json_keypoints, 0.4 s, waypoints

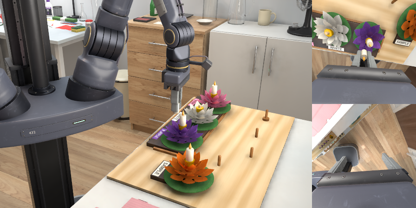R 395 -393 283, 0 0 -100, 0 -100 0, 110. L 287 339 130, 0 -1 -100, 63 -77 1, 19. Base. Camera 1106 -193 585, -79 44 -42, 49 87 0
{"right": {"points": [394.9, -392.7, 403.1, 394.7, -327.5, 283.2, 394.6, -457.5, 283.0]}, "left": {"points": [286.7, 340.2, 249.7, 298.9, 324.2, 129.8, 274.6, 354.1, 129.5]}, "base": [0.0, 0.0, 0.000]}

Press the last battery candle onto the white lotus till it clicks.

{"right": {"points": [394.5, -393.2, 403.0, 394.4, -328.2, 283.0, 394.4, -458.2, 283.0]}, "left": {"points": [253.2, 437.1, 257.3, 262.8, 424.7, 137.4, 243.4, 448.5, 137.3]}}
